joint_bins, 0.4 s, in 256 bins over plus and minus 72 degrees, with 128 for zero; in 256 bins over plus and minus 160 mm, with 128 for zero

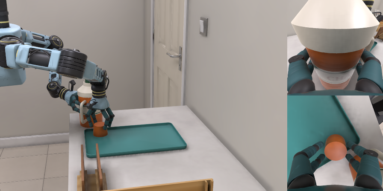R joints 89 50 -114 112 80 -68 -70, 416 -194 53, 0 0 -100, -69 73 0, 55, tips 19 -35 131, 19 36 131, -19 36 131, -19 -36 131. L joints 75 33 -132 118 -53 -53 -146, 402 -37 97, 63 -75 -21, -77 -64 0, 105, tips 19 61 131, 19 -61 131, -19 -60 132, -19 60 131. Torso joints 703. Base. Camera 72 -1599 663, 35 88 -31, 93 -37 0

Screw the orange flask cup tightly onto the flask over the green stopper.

126 127 128 127 127 129 128 71 128 133 128 128 124 128 128 124 128 128 132 128 128 128 128 128 128 128 128 206 128 128 128 128 128 128 128 128 128 128 128 128 128 128 128 128
